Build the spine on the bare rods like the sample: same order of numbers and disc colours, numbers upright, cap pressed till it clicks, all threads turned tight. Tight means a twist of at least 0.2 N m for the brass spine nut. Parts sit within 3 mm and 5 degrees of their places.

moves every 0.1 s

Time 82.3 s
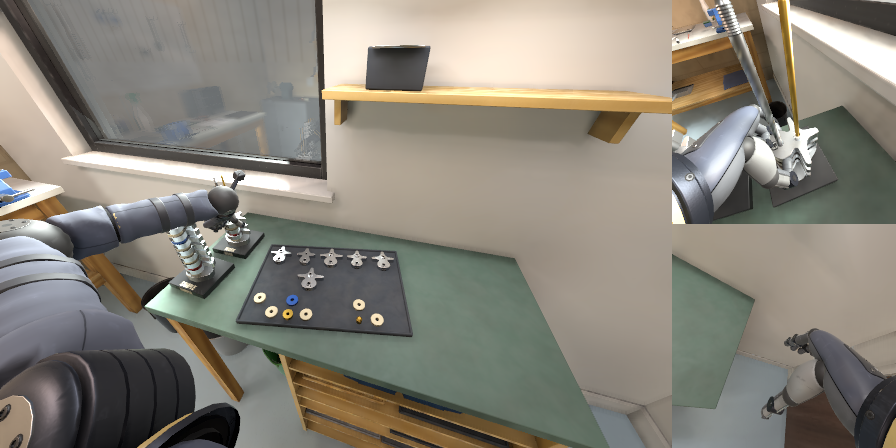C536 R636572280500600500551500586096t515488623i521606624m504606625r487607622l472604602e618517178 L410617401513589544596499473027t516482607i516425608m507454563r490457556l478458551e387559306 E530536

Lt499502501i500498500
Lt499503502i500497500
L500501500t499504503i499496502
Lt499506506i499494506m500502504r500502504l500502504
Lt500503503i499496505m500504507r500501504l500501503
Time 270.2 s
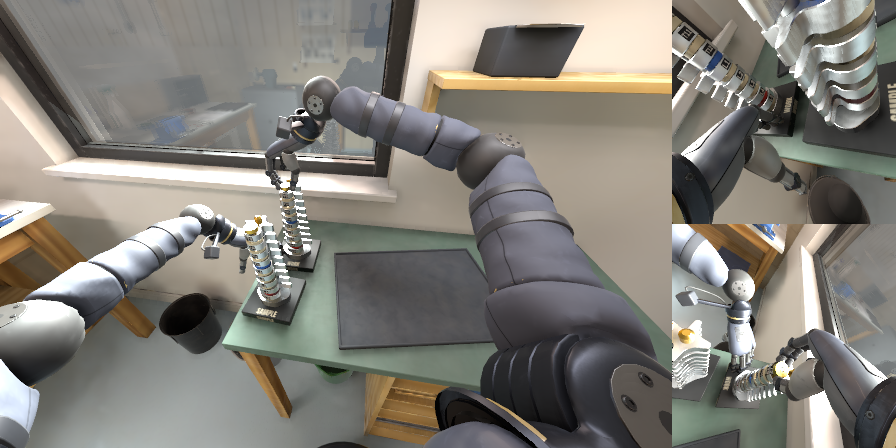C539 R468571371501600501412500548019t514530624i524565625m507565625r490540561l479539555e564541336 L444632360502600502410502457096t515512623i521396625m504394625r488393622l472396602e410570275 E471539

R499500501500507500500t501506499i500497499m500497499r500501500
R499500501499483500500t500499500i500501500m500501500r500500502l500500501
R499501502499466500500t500498500i500502500m500502500e495510503
R500501502500457499500t500498500i500504500m500503500
R500501502500452499500t500498500i500503500m500503500
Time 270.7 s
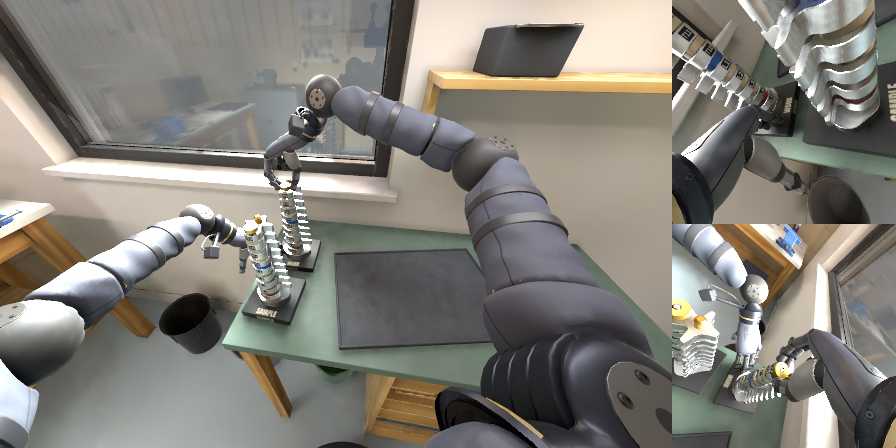C539 R468571371501600501402501517024t515528624i524567625m506567625r490540562l479539555e561544337 L444631360502600502410502457096t515512623i521396625m504394625r488393622l472396602e409570275 E471539

R500501502499449500500t500501500i500500501m500500501r500500502l500500502
R499502502499455500500t500504500i500496500m500496500r500500504l500500504
R499502502500466500500i500495500m500495500
R500501501500480500500t500501500i500499500m500499500
R500500501500492500500t501508498i499497499m500498499r500500499l501500499e492496499
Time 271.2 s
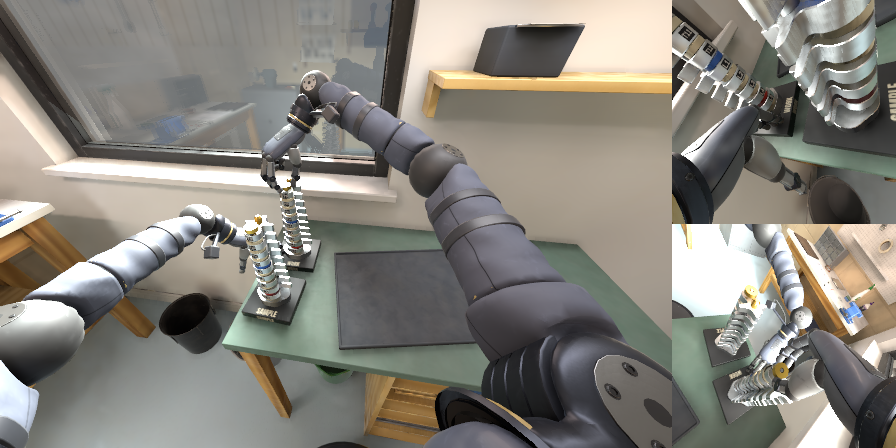C539 R468571371500600500414500449022t515528625i524565626m506565625r490540566l478539559e544547339 L444631360502600502410502457096t515512623i521396625m504393625r488393622l472396602e410570275 E471539

Rt502515496i499494498m500495498r500500497l501500497
Rt502517495i499493498m500493497
Rr500500497l500500497
Rt501511497i499495499m500495498r500500497
R500500501500503500500t501512496i499494498l500500498
